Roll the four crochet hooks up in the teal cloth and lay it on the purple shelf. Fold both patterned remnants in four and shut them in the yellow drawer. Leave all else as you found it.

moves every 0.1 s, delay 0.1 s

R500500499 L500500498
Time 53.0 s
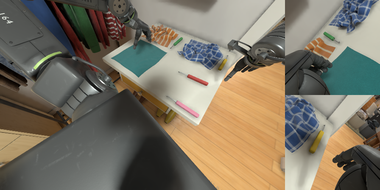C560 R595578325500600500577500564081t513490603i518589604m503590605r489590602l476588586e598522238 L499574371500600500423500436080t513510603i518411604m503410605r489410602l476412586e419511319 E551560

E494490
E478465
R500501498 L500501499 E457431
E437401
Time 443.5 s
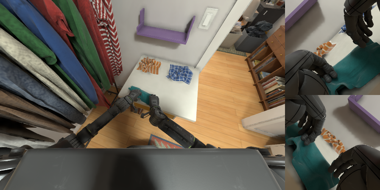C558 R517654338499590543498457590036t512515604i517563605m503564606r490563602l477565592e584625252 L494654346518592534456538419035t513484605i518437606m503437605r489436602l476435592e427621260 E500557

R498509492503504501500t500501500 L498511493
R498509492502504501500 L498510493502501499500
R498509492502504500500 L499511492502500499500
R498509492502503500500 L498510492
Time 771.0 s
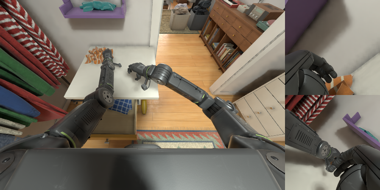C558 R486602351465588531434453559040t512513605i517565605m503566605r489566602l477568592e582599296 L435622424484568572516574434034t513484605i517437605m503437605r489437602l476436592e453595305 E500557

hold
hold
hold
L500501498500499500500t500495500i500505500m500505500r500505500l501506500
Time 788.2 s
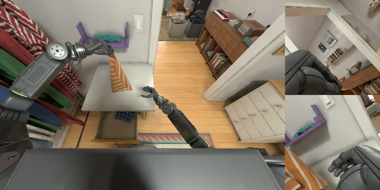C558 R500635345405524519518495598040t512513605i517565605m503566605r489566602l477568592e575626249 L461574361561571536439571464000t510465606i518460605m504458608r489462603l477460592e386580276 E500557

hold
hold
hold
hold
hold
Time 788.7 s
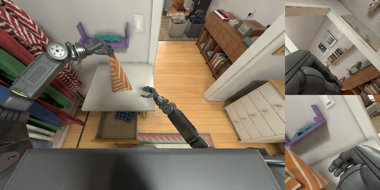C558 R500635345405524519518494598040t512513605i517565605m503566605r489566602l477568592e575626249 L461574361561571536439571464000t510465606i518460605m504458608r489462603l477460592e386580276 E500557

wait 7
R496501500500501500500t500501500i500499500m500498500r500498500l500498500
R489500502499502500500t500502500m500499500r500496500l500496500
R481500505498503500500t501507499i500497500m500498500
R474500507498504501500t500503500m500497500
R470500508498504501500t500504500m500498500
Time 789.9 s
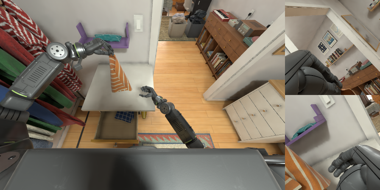C558 R497635346405524520520495598037t513515604i517564605m503565605r489563602l477565592e569628248 L461574361561571536439571464000t510465606i518460605m504458608r489462603l477460592e386580276 E500557

R470500508498504501500t500499500m500498500
R471499507497504500500t500503500i500498500
R473500506498504500500t500499500i500499500e459498501
R477500503e471497502
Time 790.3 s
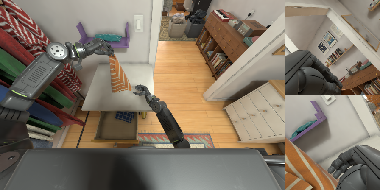C558 R487635349406524524524498597032t513518604i517562605m503562605r489562602l477564592e553630248 L461574361561571536439571464000t510465606i518460605m504458608r489462603l477460592e386580276 E500557

R481500501e482498503
R484500499e487499503
R485501498e489499503
R488500498e491498503
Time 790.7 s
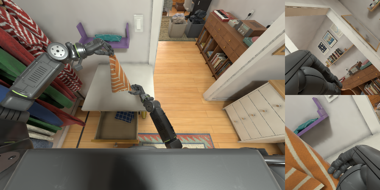C558 R478635350407524526526499596032t513517604i517561605m503562605r489562602l477564592e545629249 L461574361561571536439571464000t510465606i518460605m504458608r489462603l477460592e386580276 E500557

R491500499e493499503
R495500499e496499503
hold
hold
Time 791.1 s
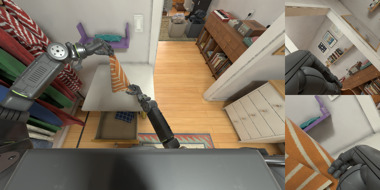C558 R475635350407524526527499596032t513517604i517561605m503562605r489562602l477564592e544629249 L461574361561571536439571464000t510465606i518460605m504458608r489462603l477460592e386580276 E500557

hold
R501501499
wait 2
R499501499
R497501499e497500503
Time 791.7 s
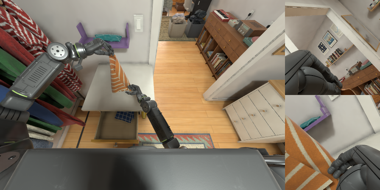C558 R475635350407524526526499596032t513517604i517561605m503562605r489562602l477564592e544629249 L461574361561571536439571464000t510465606i518460605m504458608r489462603l477460592e386581276 E500557

R494500499e496499504
R492500499e495499504
R490500499e493498504
R490501499e492499503
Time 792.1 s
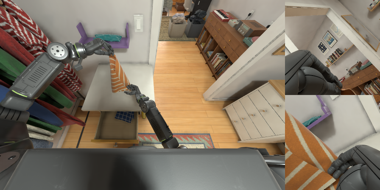C558 R472635350406524526526499596032t513517604i517561605m503562605r489562602l477564592e543629250 L461574361561571536439571464000t510465606i518460605m504458608r489462603l477460592e386581276 E500557

R490501498e492499503
R491501498e493499502
R492500498e494498502
R494500498e496499502
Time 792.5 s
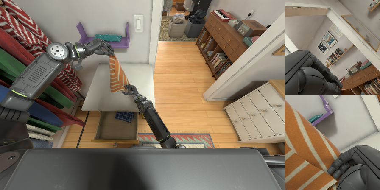C558 R468635350407524526527499596032t513517604i517561605m503562605r489562602l477564592e541628251 L461574361561571536439571464000t510465606i518460605m504458608r489462603l477460592e386580276 E500557

Re497499502
hold
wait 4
Rt500505500i500496500m500495500r500495500l500495500
R501501500e502500504
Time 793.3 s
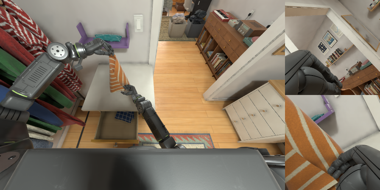C558 R467635349407524526526499596032t513517604i517561605m503562605r489562602l477564592e541628251 L461574361561571536439571464000t510465606i518460605m504458608r489462603l477460592e386581276 E500557

R502501501i500496500m500495500r500495500l500495500e504500506
R502500502t500504500i500496500m500495500r500495500l500495500e504500507
R502500502t500504500i500496500m500495500r500495500l500495500e504499507
R502500502t500504500i500496500m500495500r500495500l500495500e504499506
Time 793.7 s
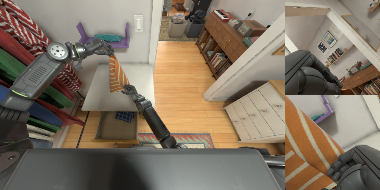C558 R467635350407524526527499596021t513522604i517556605m503556605r489556602l477558592e542628252 L461574361561571536439571464000t510465606i518460605m504458608r489462603l477460592e386580276 E500557

R503501502t500504500i500496500m500495500r500495500l500495500e504499506
R503501502t500504500i500496500m500495500r500495500l500495500e504500507
R503501503t500504500i500495500m500495500r500495500l500495500e504500507
Rt500504500i500495500m500494500r500494500l500495500e504499507
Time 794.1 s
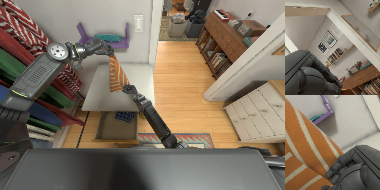C558 R468635351406524526526499596011t513527604i517551605m503549605r489550602l477552592e544628254 L461574361561571536439571464000t510465606i518460605m504458608r489462603l477460592e386581276 E500557

R502500502t500504500i500495500m500494500r500494500l500495500
Rt500504500i500495500m500494500r500494500l500495500
Rt500505500i500495500m500494500r500494500l500495500
Rt500505500i500495499l500495500
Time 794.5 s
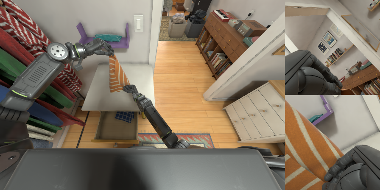C558 R468635352406524526526499596000t513532605i517546606m503542606r489543603l477546592e545628256 L461574361561571536439571464000t510465606i518460605m504458608r489462603l477460592e386581276 E500557

Rt500505500i500494498l500496500
Rt500506499
Rt500507499i500497499m500498499
Rt500508497m501497498
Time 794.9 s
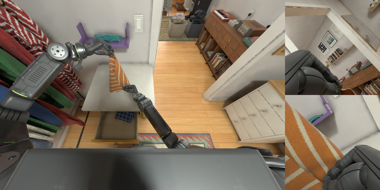C558 R468635352407524526526499596000t513534605i518542605m503539606r489539603l476540592e545628256 L461574361561571536439571464000t510465606i518460605m504458608r489462603l477460592e386581276 E500557

Rt501512495i499495498m501496497
Rt501514494i499492497m501495497
hold
hold
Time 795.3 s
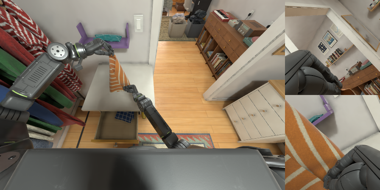C558 R468635352407524526526499596000t513537604i517544606m504538605r489539603l476540592e545628256 L461574361561571536439571464000t510465606i518460605m504458608r489462603l477460592e386581276 E500557

Rt501498499i500502500m500503500r500503500l500502500
Rt500496500
Rt500495500i500502500
Rt499493501i500502500m500503500r500503500l500502500
Rt499492501i500502500l500502500
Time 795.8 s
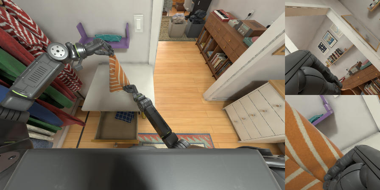C558 R468635352407524526526499596000t513534604i517545606m504541605r489541602l476542592e545628256 L461574361561571536439571464000t510465606i518460605m504458608r489462603l477460592e386581276 E500557

Rt498492501i500502500m500503500r500503500l500502500
Rt498492501i500501500m500503500r500503500l500502500
Rt498492501i500500499l500502500
Rt499492500i500499500m500502500l500502500
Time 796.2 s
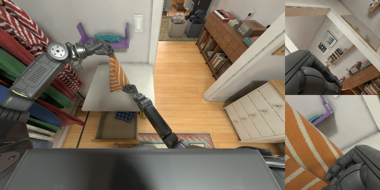C558 R468635352407524526526499596010t511523606i518547606m504545605r489545602l476544592e545628256 L461574361561571536439571464000t510465606i518460605m504458608r489462603l477460592e386581276 E500557

Rt499493500l500502500
Rt499494499l500502500
Rt499493499
Rt499493499
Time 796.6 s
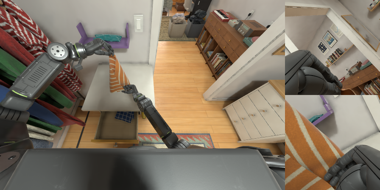C558 R468635352407524526526499596018t510516606i518547606m504546605r489546602l476546592e545628256 L461574361561571536439571464000t510465606i518460605m504458608r489462603l477460592e386581276 E500557

Rt499494500i500501500
Re501500503
R499500498t500498500
R498500498i500499500e500500503
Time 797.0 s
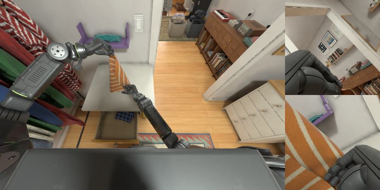C558 R468635352407524526526499596026t509508605i518547606m504546605r489546602l476547592e545628256 L461574361561571536439571464000t510465606i518460605m504458608r489462603l477460592e386581276 E500557

R495500497i500499500e498500502
R494500496e497499502
R493500495e496499501
R494500496i500501500e496499501
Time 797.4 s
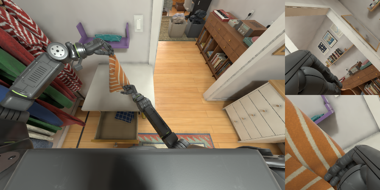C558 R467634351407524526527499596026t509508605i517546606m504546605r489546602l476547592e545628256 L461574361561571536439571464000t510465606i518460605m504458608r489462603l477460592e386580276 E500557

R495501497e497499502
Re498500502
R499500498i500500499
Ri500499500
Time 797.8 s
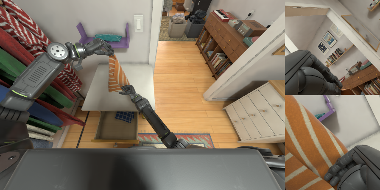C558 R465635351407524526527499596026t509508605i518547606m504546605r489546602l476547592e544628257 L461574361561571536439571464000t510465606i518460605m504458608r489462603l477460592e386581276 E500557

hold
hold
R501501499
Ri500501500
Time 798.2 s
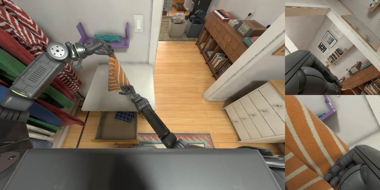C558 R464634350407524526527499596026t509508605i518547606m504546605r489546602l476547592e544628256 L461574361561571536439571464000t510465606i518460605m504458608r489462603l477460592e386580276 E500557

hold
hold
Ri500499500
Ri500499500
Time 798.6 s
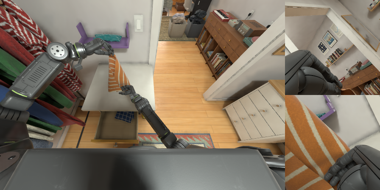C558 R464634350407524526526499596027t509508605i518547606m504546605r489546602l476547592e544628256 L461574361561571536439571464000t510465606i518460605m504458608r489462603l477460592e386580276 E500557

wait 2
Ri500501500
R501500500e502499505
R501500502e503498507
R501500503i500500499e504498509
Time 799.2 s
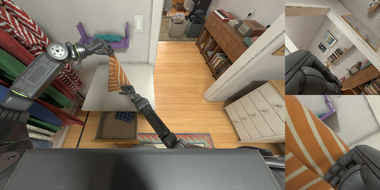C558 R464634351406524526526499596026t509508605i518547606m504546605r489546602l476547592e544628257 L461574361561571536439571464000t510465606i518460605m504458608r489462603l477460592e386580276 E500557

R501501503i500499500e503498508
R501501503e503499508
R501500503e503499508
R501500502e503499507
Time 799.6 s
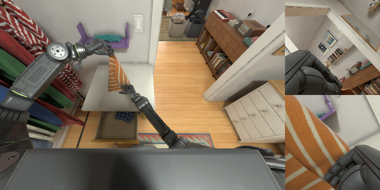C558 R464634352406524526527499596026t509508605i518547606m504546605r489546602l476547592e546627259 L461574361561571536439571464000t510465606i518460605m504458608r489462603l477460592e386580276 E500557

Ri500501500e502498505
hold
hold
Ri500499500
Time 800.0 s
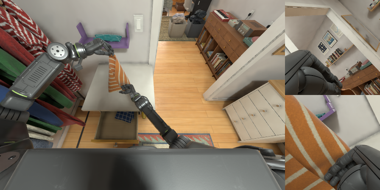C558 R464635353406524526526499596026t509508605i518547606m504546605r489546602l476547592e547627260 L461574361561571536439571464000t510465606i518460605m504458608r489462603l477460592e386581276 E500557

Ri500499500
hold
hold
Ri500501500
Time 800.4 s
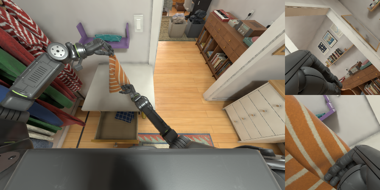C558 R464635353407524526526499596026t509508605i518546606m504546605r489546602l476547592e547627260 L461574361561571536439571464000t510465606i518460605m504458608r489462603l477460592e386581276 E500557

hold
R501501499
hold
Ri500499500
hold
Rt504515500i500509500m500510500r500511500l500510500
R504500499499501501500t504509500i500515500m500516500r500516500l500515500
R507500498498502501500t503503500i500517500l500515501
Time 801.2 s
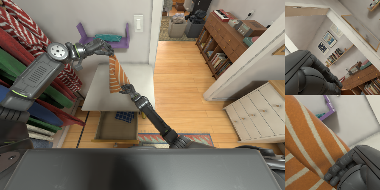C558 R464635353407524526526499596025t509510605i518548606m504548605r489548602l476549592e547627260 L461574361561571536439571464000t510465606i518460605m504458608r489462603l477460592e386581276 E500557

R511501497497503501500t501496499m500511500r500510500l500511500
R514501496496504501500r500507500l501507499
R516501496496504501500l501504499
R517500496496505502500
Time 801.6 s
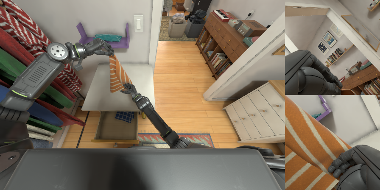C558 R467635352407524528529503596038t512513604i518565606m504564605r489564602l476566592e547628258 L461574361561571536439571464000t510465606i518460605m504458608r489462603l477460592e386581276 E500557

R517500496494507503500e500503488
R516498495493509503500e497502487
R513498496493509503500e496502489
R510498497495507502500e496501492
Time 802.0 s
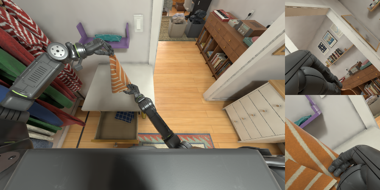C558 R473634351409524533536510593040t512513604i518565606m504565605r489566602l477568592e548629254 L461574361561571536439571464000t510465606i518460605m504458608r489462603l477460592e386581276 E500557

R507500498497505502500e497500496
R504500499499502501500e498500499
Re499500501
hold
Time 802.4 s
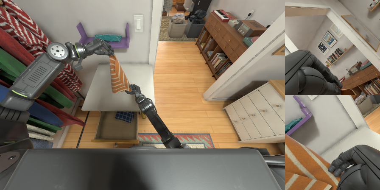C558 R476634351411524538542515589040t512513604i518565606m504565605r489566602l477568592e547629251 L461574361561571536439571464000t510465606i518460605m504458608r489462603l477460592e386581276 E500557

hold
hold
hold
hold
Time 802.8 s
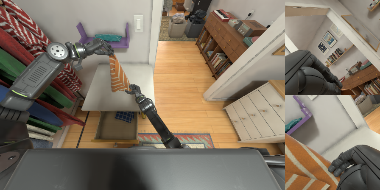C558 R476634351411524538542515589040t512513604i518565606m504565605r489566602l477568592e547629251 L461574361561571536439571464000t510465606i518460605m504458608r489462603l477460592e386580276 E500557

hold
hold
hold
hold
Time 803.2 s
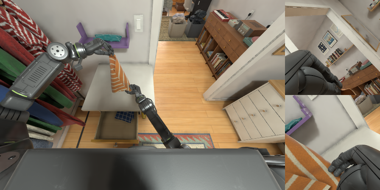C558 R476634351411524538542515589040t512513604i518565606m504565605r489566602l477568592e547629251 L461574361561571536439571464000t510465606i518460605m504458608r489462603l477460592e386580276 E500557

hold
hold
hold
hold
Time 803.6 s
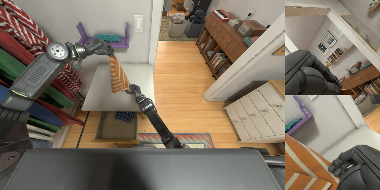C558 R476634351411524538542515589040t512513604i518565606m504565605r489566602l477568592e547629251 L461574361561571536439571464000t510465606i518460605m504458608r489462603l477460592e386580276 E500557

hold
hold
hold
hold
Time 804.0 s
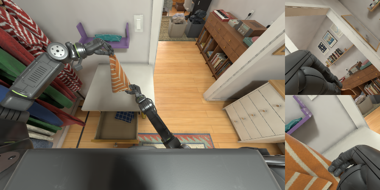C558 R476634351411524538542515589040t512513604i518565606m504565605r489566602l477568592e547629251 L461574361561571536439571464000t510465606i518460605m504458608r489462603l477460592e386580276 E500557

hold
hold
hold
hold
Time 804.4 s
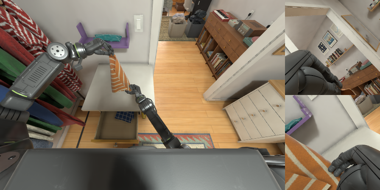C558 R476634351411524538542515589040t512513604i518565606m504565605r489566602l477568592e547629251 L461574361561571536439571464000t510465606i518460605m504458608r489462603l477460592e386580276 E500557

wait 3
R497500499
R493500499e497499505
R488501499e495498508
R484501499e494498510
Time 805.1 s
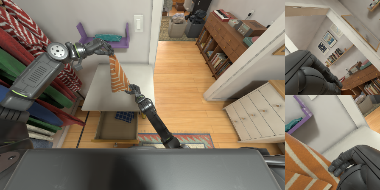C558 R474634351411524538542515589040t512513604i518565606m504565605r489566602l477568592e546629251 L461574361561571536439571464000t510465606i518460605m504458608r489462603l477460592e386580276 E500557

R482500499e493497511
R481501498e492497511
R484500498e493497509
R488500498e495498508
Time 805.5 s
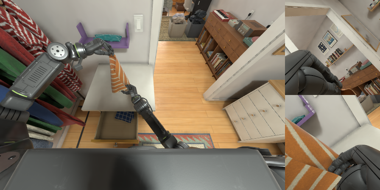C558 R468634351411524538542515589040t512513604i518565606m504565605r489566602l477568592e544628254 L461574361561571536439571464000t510465606i518460605m504458608r489462603l477460592e386581276 E500557

R494500498e497499506
Re499499504
R500501499
hold
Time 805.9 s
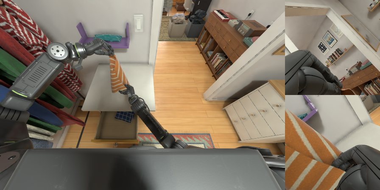C558 R465634351411524538542515589040t512513604i518565606m504565605r489566602l477568592e543628255 L461574361561571536439571464000t510465606i518460605m504458608r489462603l477460592e386580276 E500557

hold
hold
hold
hold
Rt500505500i500494499m500495500r500495500l500494500
